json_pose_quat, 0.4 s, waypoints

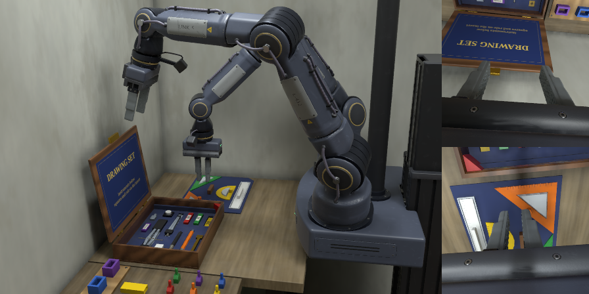R 468 -62 103, 0 0 -100, 100 -1 0, 16. L 569 185 373, 28 0 -96, 0 100 1, 65. Base. Camera 92 1321 695, 21 -92 -33, -98 -22 -3
{"right": {"position": [0.468, -0.062, 0.103], "rotation": [0.003, 0.709, 0.705, 0.001], "gripper": 0.016}, "left": {"position": [0.569, 0.185, 0.373], "rotation": [0.140, 0.001, 0.990, 0.002], "gripper": 0.065}, "base": [0.000, 0.000, 0.000]}

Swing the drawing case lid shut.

{"right": {"position": [0.462, -0.131, 0.120], "rotation": [0.003, 0.709, 0.705, -0.002]}, "left": {"position": [0.640, 0.137, 0.326], "rotation": [0.150, 0.001, 0.989, 0.002]}}
